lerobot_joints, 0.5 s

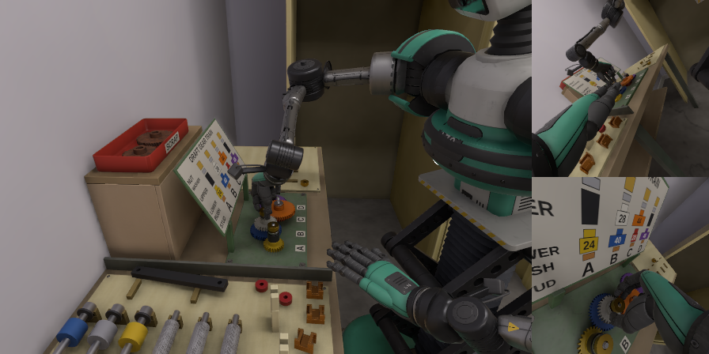R joints 92 37 -103 106 64 -109 151, 464 -185 77, 1 0 -100, 15 -99 0, 30, tips 15 24 124, 24 68 126, 7 70 125, -10 39 62, -22 40 56. L joints 87 82 -124 131 -6 12 58, 319 108 50, 15 -44 -88, -31 83 -47, 30, tips 55 -104 74, 27 -144 97, 4 -153 102, -17 -145 98, -40 -122 85. Torso joints 236. Base. Camera 578 510 547, -15 -87 -47, -98 19 -3
{"right_j1.pos": 92.5, "right_j2.pos": 36.8, "right_j3.pos": -102.7, "right_j4.pos": 105.7, "right_j5.pos": 63.8, "right_j6.pos": -108.7, "right_j7.pos": 151.3, "right_grip.pos": 32, "right_thumb_x.pos": 14.8, "right_thumb_y.pos": 23.8, "right_thumb_z.pos": 124.3, "right_index_x.pos": 24.0, "right_index_y.pos": 68.5, "right_index_z.pos": 125.6, "right_middle_x.pos": 6.9, "right_middle_y.pos": 69.5, "right_middle_z.pos": 125.4, "right_ring_x.pos": -9.7, "right_ring_y.pos": 39.3, "right_ring_z.pos": 61.7, "right_little_x.pos": -21.6, "right_little_y.pos": 39.8, "right_little_z.pos": 55.6, "left_j1.pos": 86.9, "left_j2.pos": 82.1, "left_j3.pos": -123.9, "left_j4.pos": 130.8, "left_j5.pos": -6.4, "left_j6.pos": 11.8, "left_j7.pos": 57.6, "left_grip.pos": 31, "left_thumb_x.pos": 55.4, "left_thumb_y.pos": -103.6, "left_thumb_z.pos": 74.4, "left_index_x.pos": 26.9, "left_index_y.pos": -143.8, "left_index_z.pos": 96.6, "left_middle_x.pos": 4.4, "left_middle_y.pos": -153.5, "left_middle_z.pos": 102.2, "left_ring_x.pos": -17.3, "left_ring_y.pos": -144.6, "left_ring_z.pos": 97.8, "left_little_x.pos": -39.9, "left_little_y.pos": -122.5, "left_little_z.pos": 85.4, "t1.pos": 235.6, "forward.pos": 0.0, "left.pos": 0.0, "turn_left.pos": 0.0}

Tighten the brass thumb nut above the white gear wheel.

{"right_j1.pos": 100.2, "right_j2.pos": 59.1, "right_j3.pos": -114.1, "right_j4.pos": 127.5, "right_j5.pos": 37.7, "right_j6.pos": -71.7, "right_j7.pos": 95.7, "right_grip.pos": 32, "right_thumb_x.pos": 15.2, "right_thumb_y.pos": 23.9, "right_thumb_z.pos": 124.3, "right_index_x.pos": 24.0, "right_index_y.pos": 69.9, "right_index_z.pos": 125.4, "right_middle_x.pos": 7.0, "right_middle_y.pos": 69.9, "right_middle_z.pos": 125.4, "right_ring_x.pos": -9.7, "right_ring_y.pos": 40.0, "right_ring_z.pos": 64.6, "right_little_x.pos": -21.9, "right_little_y.pos": 40.1, "right_little_z.pos": 58.5, "left_j1.pos": 87.2, "left_j2.pos": 82.2, "left_j3.pos": -124.1, "left_j4.pos": 130.9, "left_j5.pos": -6.7, "left_j6.pos": 11.8, "left_j7.pos": 58.0, "left_grip.pos": 31, "left_thumb_x.pos": 55.8, "left_thumb_y.pos": -103.8, "left_thumb_z.pos": 73.6, "left_index_x.pos": 27.5, "left_index_y.pos": -142.9, "left_index_z.pos": 97.0, "left_middle_x.pos": 4.3, "left_middle_y.pos": -152.8, "left_middle_z.pos": 101.8, "left_ring_x.pos": -17.4, "left_ring_y.pos": -144.7, "left_ring_z.pos": 97.7, "left_little_x.pos": -39.9, "left_little_y.pos": -122.5, "left_little_z.pos": 85.4, "t1.pos": 234.9, "forward.pos": 0.1, "left.pos": 0.0, "turn_left.pos": 0.0}
